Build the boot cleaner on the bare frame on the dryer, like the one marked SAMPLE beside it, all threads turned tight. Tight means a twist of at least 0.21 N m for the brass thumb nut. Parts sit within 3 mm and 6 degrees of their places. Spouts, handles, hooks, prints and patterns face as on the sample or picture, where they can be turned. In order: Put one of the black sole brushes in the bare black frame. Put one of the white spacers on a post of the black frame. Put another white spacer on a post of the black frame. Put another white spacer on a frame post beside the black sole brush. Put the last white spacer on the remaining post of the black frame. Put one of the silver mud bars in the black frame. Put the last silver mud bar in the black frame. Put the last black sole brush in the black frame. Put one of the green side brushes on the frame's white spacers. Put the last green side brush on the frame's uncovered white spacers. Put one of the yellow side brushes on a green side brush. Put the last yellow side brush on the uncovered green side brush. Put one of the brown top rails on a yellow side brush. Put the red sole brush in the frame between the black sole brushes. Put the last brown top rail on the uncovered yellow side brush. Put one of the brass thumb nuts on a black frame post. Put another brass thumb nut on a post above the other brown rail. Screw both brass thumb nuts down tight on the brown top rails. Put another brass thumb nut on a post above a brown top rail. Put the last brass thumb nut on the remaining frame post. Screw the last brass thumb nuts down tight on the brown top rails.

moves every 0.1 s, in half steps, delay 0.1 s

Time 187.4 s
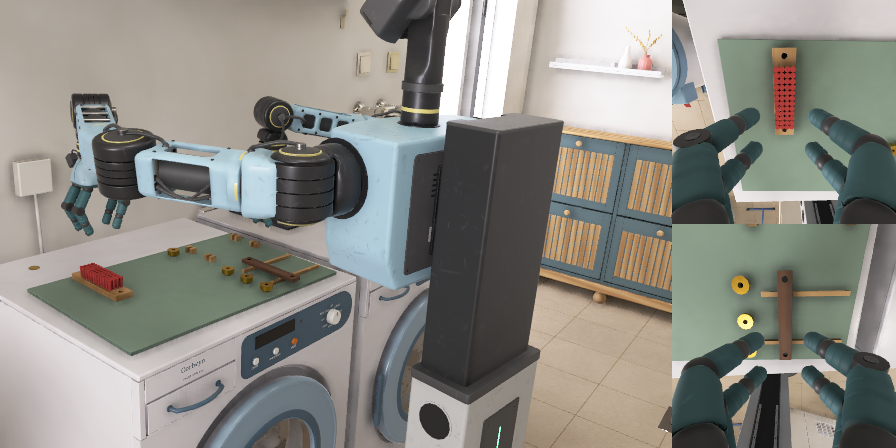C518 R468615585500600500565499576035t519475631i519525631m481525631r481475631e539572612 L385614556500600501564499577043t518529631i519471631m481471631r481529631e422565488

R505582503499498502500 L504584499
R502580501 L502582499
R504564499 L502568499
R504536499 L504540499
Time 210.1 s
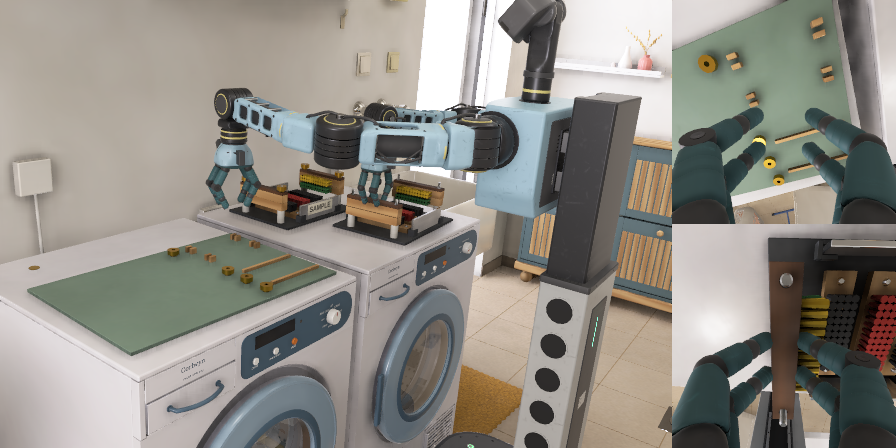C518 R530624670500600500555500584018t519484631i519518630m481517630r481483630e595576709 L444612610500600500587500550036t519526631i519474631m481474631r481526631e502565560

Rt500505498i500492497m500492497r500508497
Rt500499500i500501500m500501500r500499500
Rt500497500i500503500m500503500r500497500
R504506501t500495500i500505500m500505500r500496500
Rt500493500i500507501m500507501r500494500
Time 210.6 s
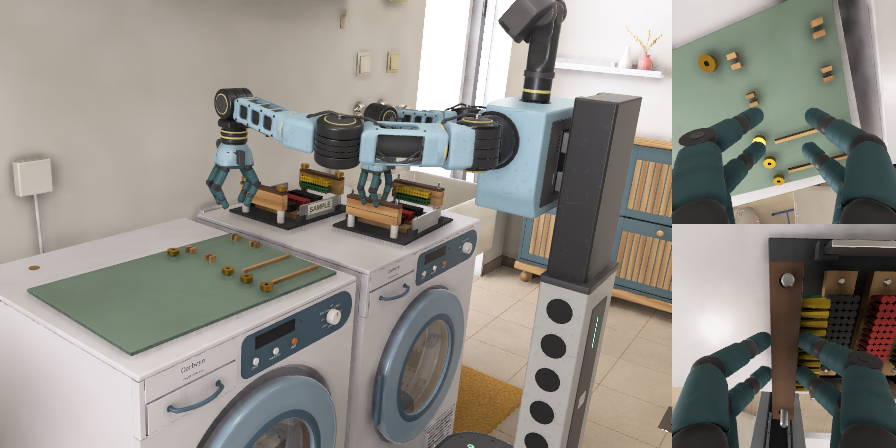C518 R530624669500600500555500584024t519480631i519520630m481519629r481480631e595576709 L444612610500600500587500550036t519526631i519474631m481474631r481526631e502565560

Rt500495500i500508501m500508501r500496500
Ri500509502m500509502
Ri500509502m500510502
Ri500509502
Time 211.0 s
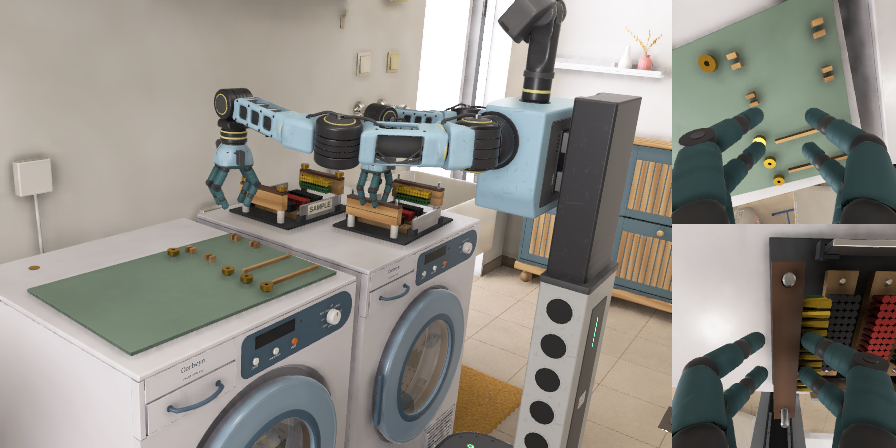C518 R530624669500600501555500584033t519475631i519524630m481523630r481476631e595576709 L444612610500600500587500550036t519526631i519474631m481474631r481526631e502565560

Ri500508502m500508502
Rm500507502
Rm500506502
hold
hold
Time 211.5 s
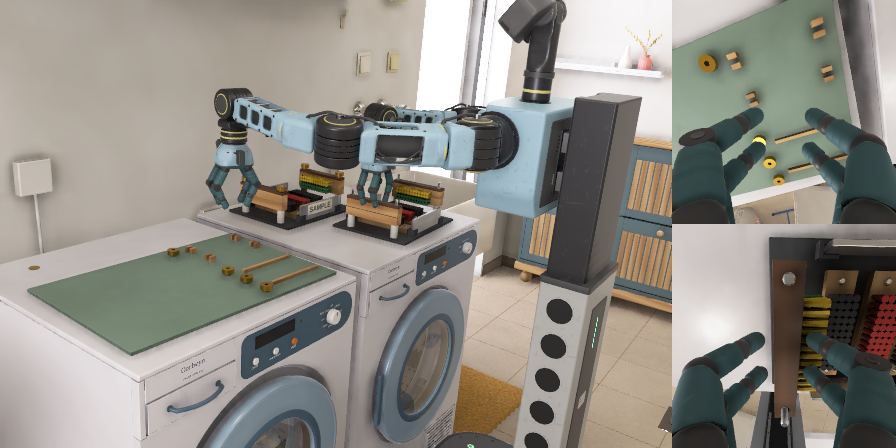C518 R530624669500600501555499584037t519475631i519529631m481527631r481476631e595576709 L444612610500600500587500550036t519526631i519474631m481474631r481526631e502565560

R503492503m500504501
R505478503i500503501
R508454498498504501500m500503501
R515436487500510500500t500498501i500497500m500498500r500498501 L504498499
R527440471501522502500t500498500i500495499m500497499 L503498495
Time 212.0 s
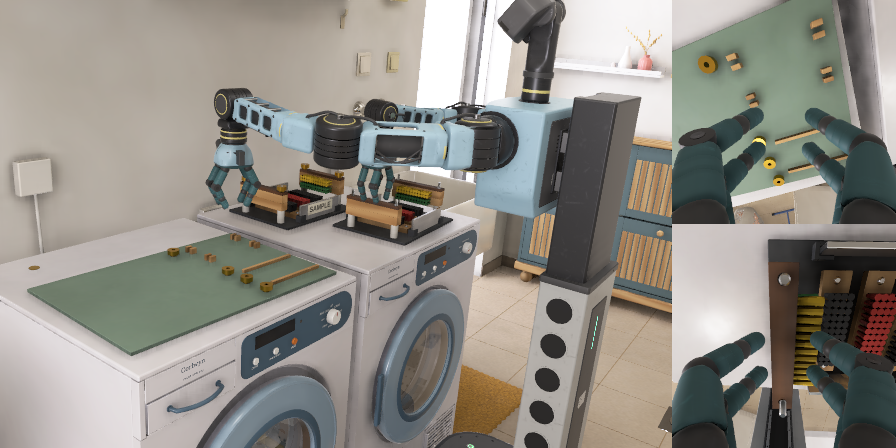C518 R531617669500600500557500582040t519475631i519530632m481530632r481475631e595574710 L444612610500600500587500550036t519526631i519474631m481474631r481526631e502565560

R538458458500532500500m500497499r500498500e499474502 L503500495500502500500
R546478449500542500500m500498499e501476504 L501500496
R551492446499546498500e498480501
R551498446500546500500m500499500 L501498498
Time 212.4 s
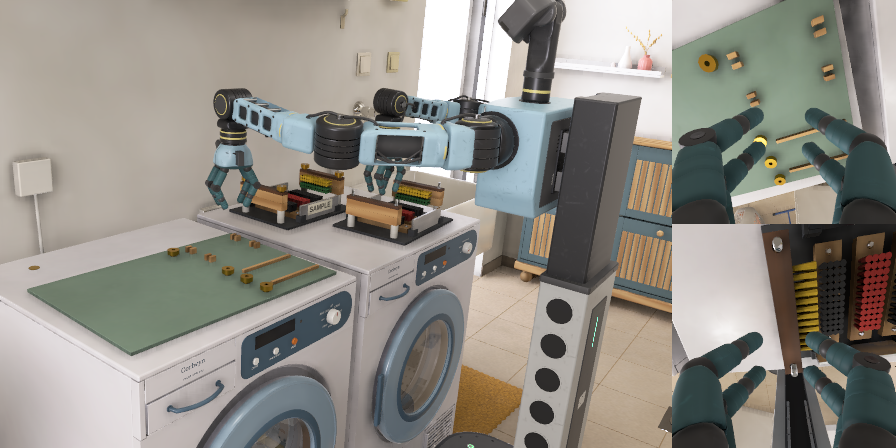C518 R538613661500600501574500567037t519474631i519527631m481527631r481474631e595570710 L444612609500600500587500549036t519526631i519474631m481474631r481526631e502565560

R550500448500544500500 L501498498
R542498457498536501500
R532498468498528499500 L501498498
R519500480
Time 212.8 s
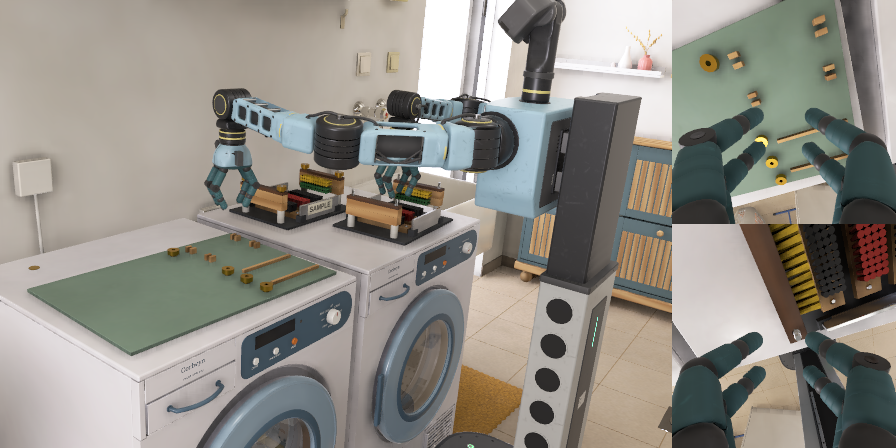C518 R544613654499600500586500551037t519474631i519527631m481527631r481474631e595570710 L443612609500600500587500549036t519526631i519474631m481474631r481526631e502565560

R512500490499508498500
hold
hold
hold
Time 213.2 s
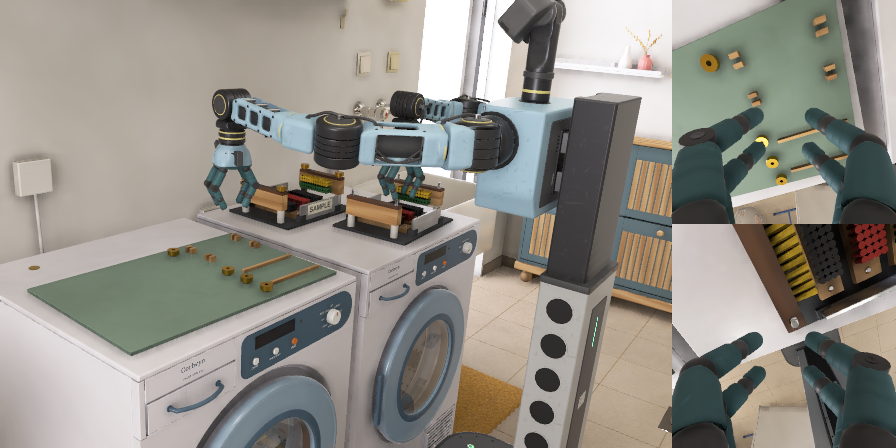C518 R544613653500600500587500549037t519474631i519527631m481527631r481474631e594570710 L443612609500600500587500549036t519526631i519474631m481474631r481526631e502565560

hold
B500503500
B500510500
B500517500
B500524500
B500531500
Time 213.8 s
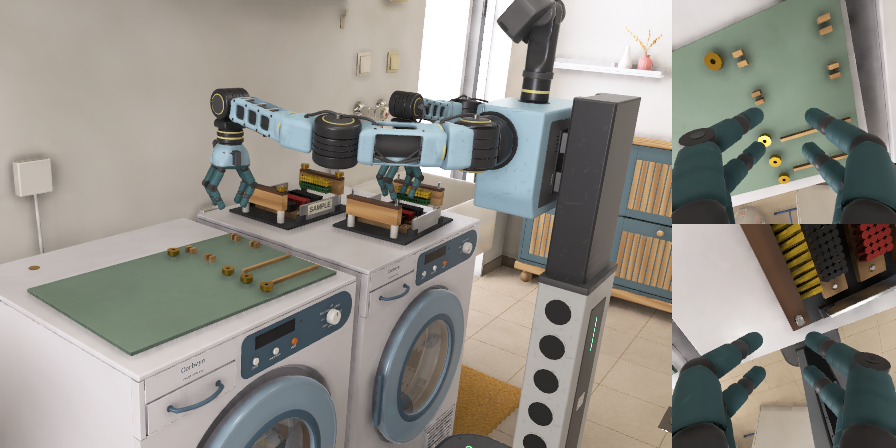C518 R541613649500600500587500549037t519474631i519527631m481527631r481474631e591570705 L440612604500600500587500549036t519526631i519474631m481474631r481526631e499565555

B500538500
B500543501
B499548501
B499553500
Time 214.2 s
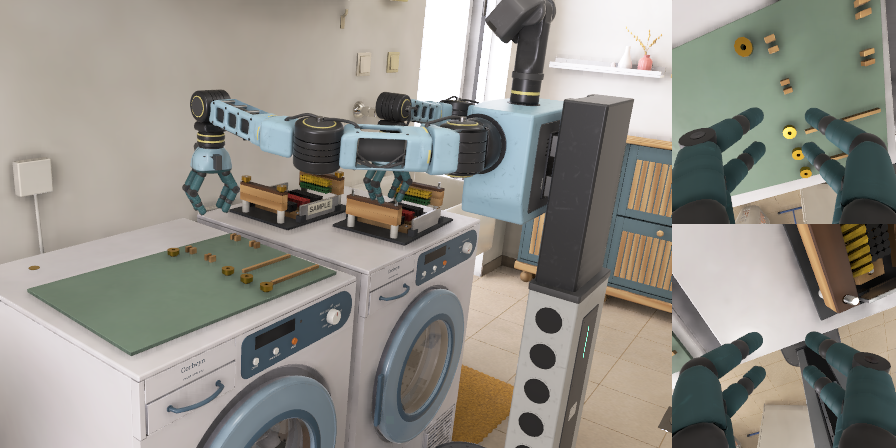C518 R532613637500600500587500550037t519474631i519527631m481527631r481474631e580570691 L431612593500600500587500549036t519526631i519474631m481474631r481526631e488565541

B500557500
B500561501
L502500499 B500563501
B500565500
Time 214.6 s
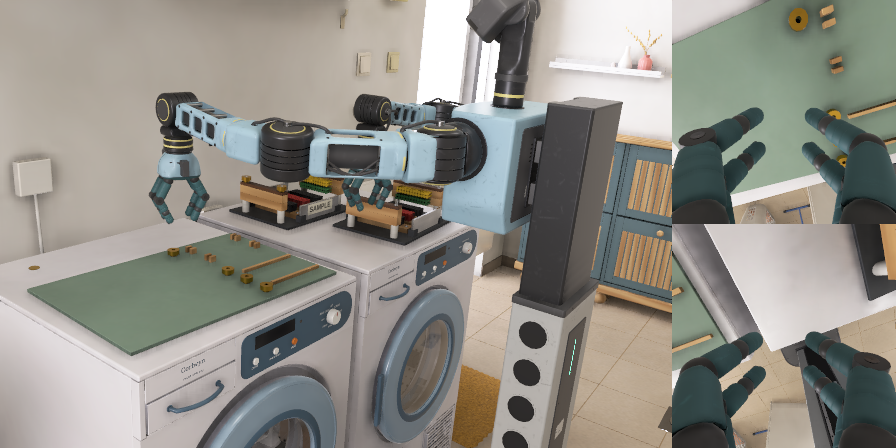C518 R517613618500600500587500550037t519474631i519527631m481527631r481474631e565570672 L416612573500600500587500550036t519526631i519474631m481474631r481526631e473565522

B500566500
B499566500
B499565501
B500563501
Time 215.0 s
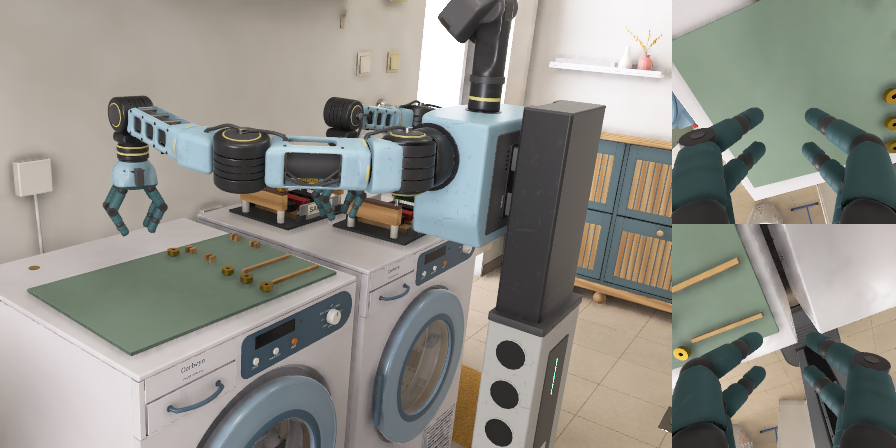C518 R498613593500600500587500550037t519474631i519527631m481527631r481474631e548570650 L397613549500600500587500550036t519526631i519474631m481474631r481526631e457565500

B500561500
B500558500
B500555500
B500550501
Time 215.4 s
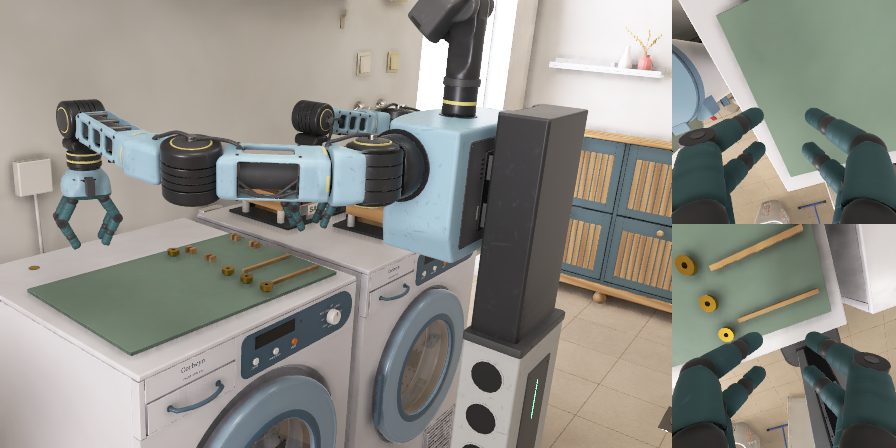C518 R483613574500600500587500550037t519474631i519527631m481527631r481474631e533570631 L382613529500600500587500550036t519526631i519474631m481474631r481526631e442565481

B500545500
B500539500
B500533500
B499526501
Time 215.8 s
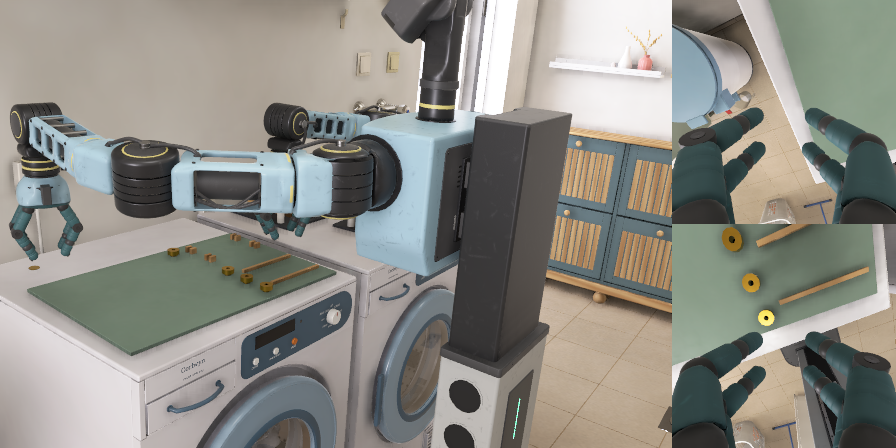C518 R473613561500600500587500550037t519474631i519527631m481527631r481474631e523570618 L372613516500600500587500550036t519526631i519474631m481474631r481526631e431565467

B499519500
B500512500
hold
hold
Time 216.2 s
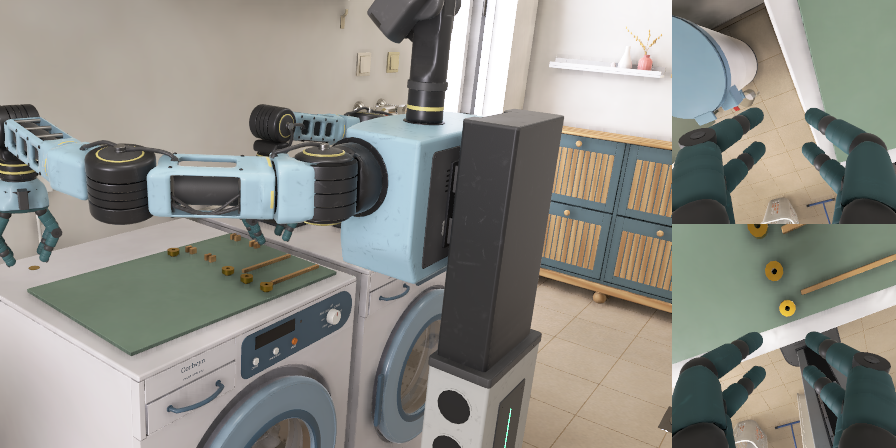C518 R469613556500600500587500550037t519474631i519527631m481527631r481474631e519570613 L369612511500600501587500550036t519526631i519474631m481474631r481526631e428565463

hold
hold
hold
hold
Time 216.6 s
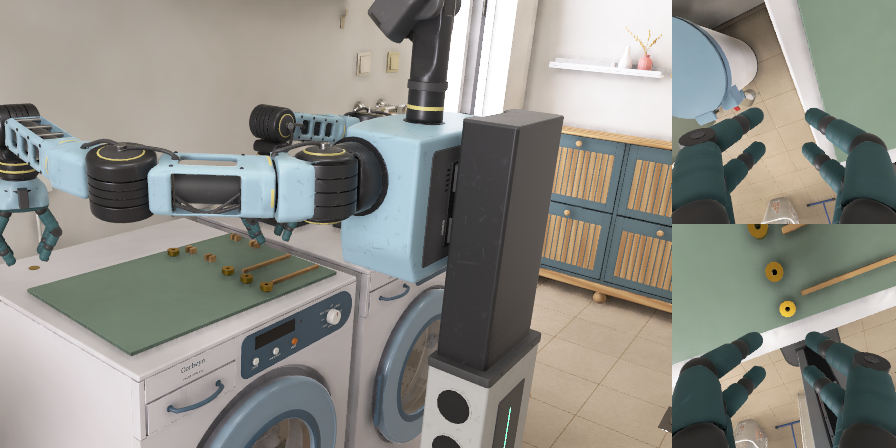C518 R470613557500600500587500550037t519474631i519527631m481527631r481474631e519570613 L369612512500600500587500550036t519526631i519474631m481474631r481526631e428565463

hold
hold
hold
hold
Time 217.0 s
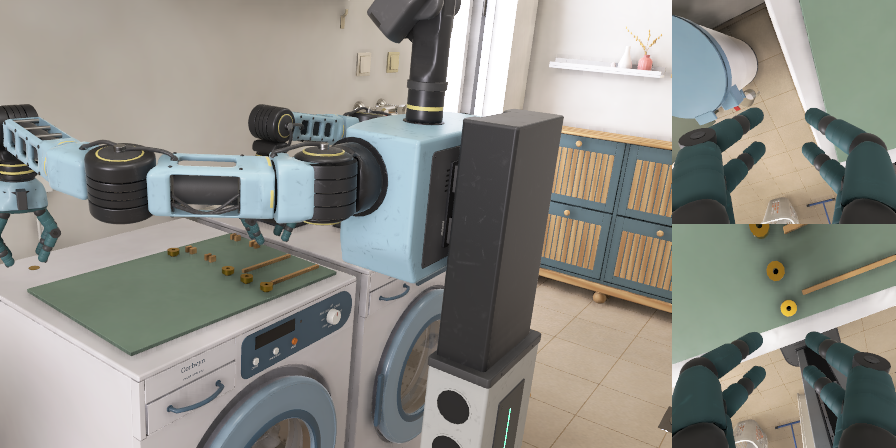C518 R470613556500600500587500550037t519474631i519527631m481527631r481474631e519570613 L369613512500600500587500550036t519526631i519474631m481474631r481526631e428565463

hold
R506514507
R510530512
R512560513
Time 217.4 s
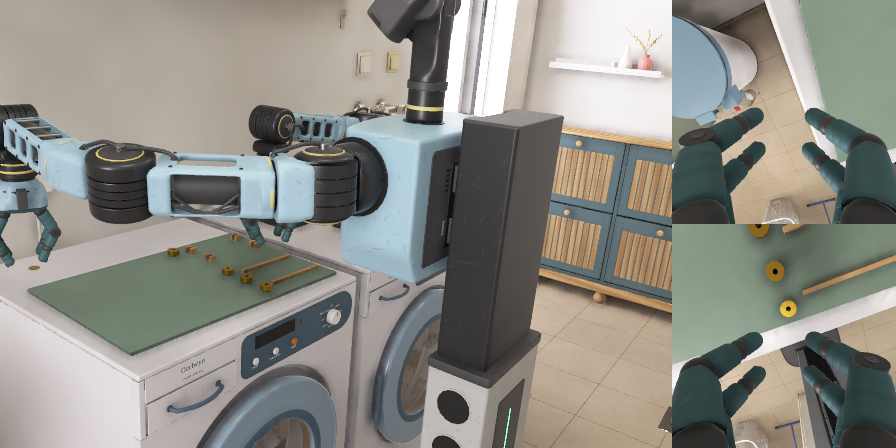C518 R470615557500600500587500550037t519474631i519527631m481527631r481474631e520571614 L369613511500600500587500550036t519526631i519474631m481474631r481526631e428565463

R511578509
R507578504
R504564501
R502538501
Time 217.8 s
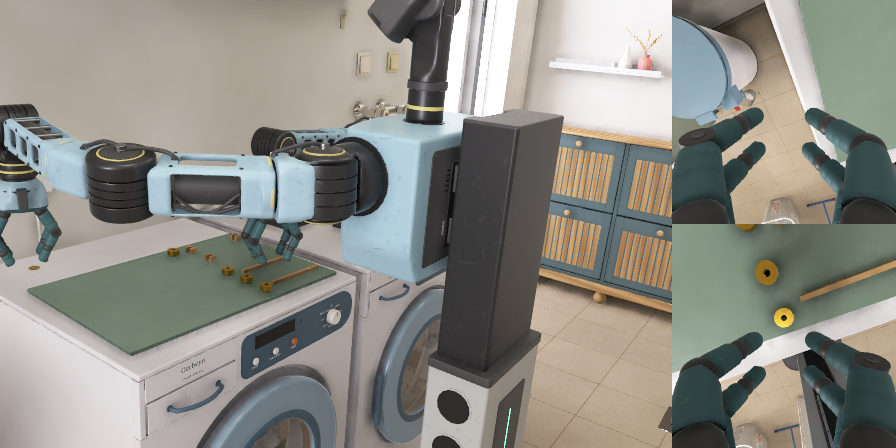C518 R471627558500600500587499550037t519474631i519527631m481527631r481474631e522576615 L369612512500600500587500550036t519526631i519474631m481474631r481526631e428565463

R502518501
hold
hold
hold
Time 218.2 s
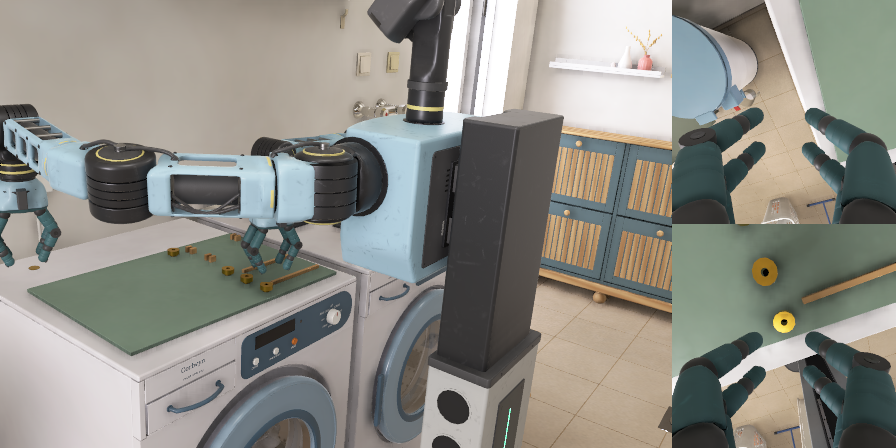C518 R471629558500600500587500550037t519474631i519527631m481527631r481474631e522577615 L369612512500600500587500550036t519526631i519474631m481474631r481526631e428565463

R502506501500502500500
R502514501
R502532501
R504546499
R504556499
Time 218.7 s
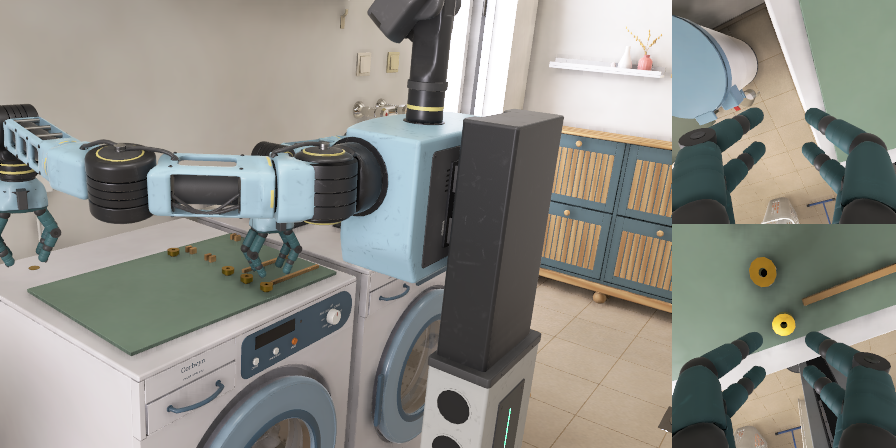C518 R471634558500600500587499549037t519474631i519527631m481527631r481474631e522579615 L369612512500600500587500550036t519526631i519474631m481474631r481526631e428565463

R504558499
R504548501
R502534501
R502520501
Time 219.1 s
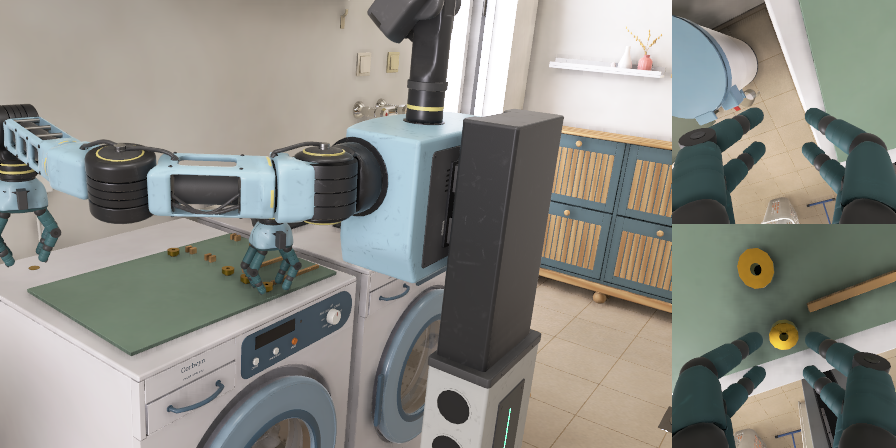C518 R471642558501600500587499549037t519474631i519527631m481527631r481474631e523582614 L369612512500600500587500550036t519526631i519474631m481474631r481526631e428565463

R502508499
hold
Rt500506500i500494500m500494500r500505500
Rt500512500i500488500m500488500r500512500
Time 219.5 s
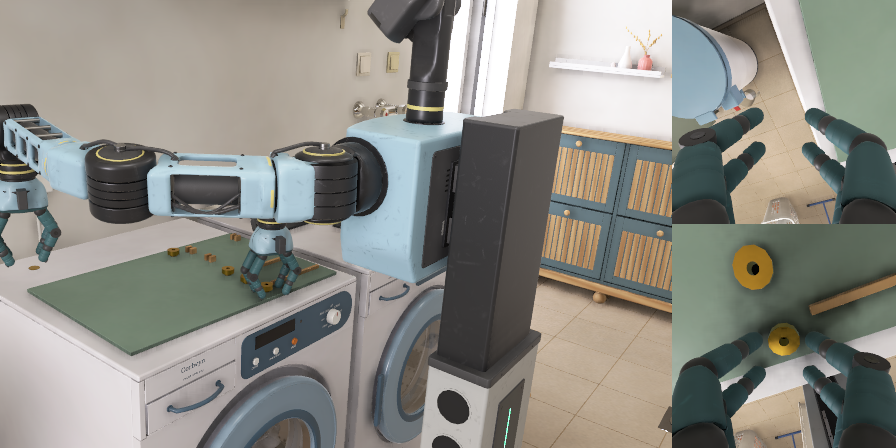C518 R471643558500600500587500549035t519475631i519526631m481526631r481474631e523583614 L369612512500600500587500550036t519526631i519474631m481474631r481526631e428565463

Rt500512500i500488500m500488500
Rt500505500i500495500m500495500r500505500
Rt500504498i500491496m500494497r500505497
Rt500509495i500482492m500487493r500512494
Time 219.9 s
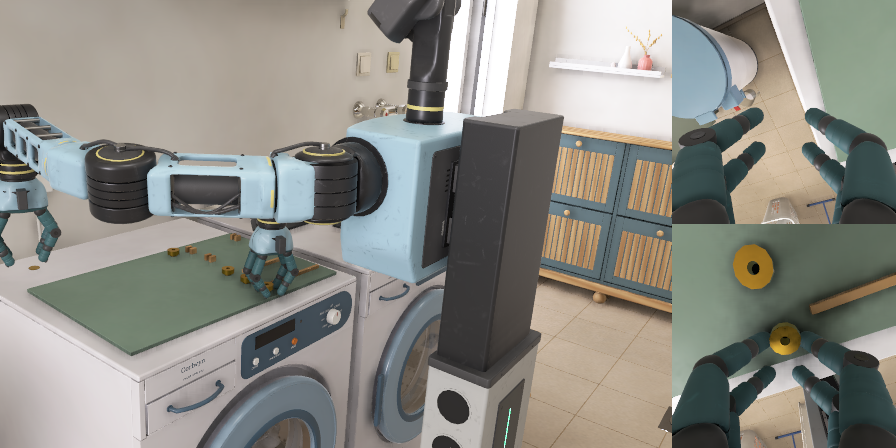C518 R471643558500600500587500549022t519482631i519520632m481515631r481484630e523583614 L369612512500600500587500550036t519526631i519474631m481474631r481526631e428565463

R502500501t500513493i500477489m500482491r500517491
Ri500479491m500486494r500514494
Rt500515495i500478491m500491496r500510496
hold
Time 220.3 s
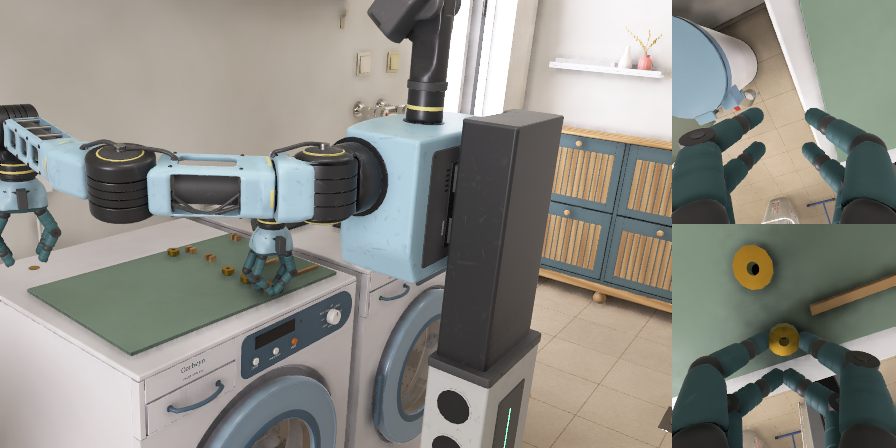C518 R471643558500600500587500549020t519482630i519518631m481505626r481494626e523583614 L369612512500600500587500550036t519526631i519474631m481474631r481526631e428565463

hold
hold
R502484499
R502468499
R502438499
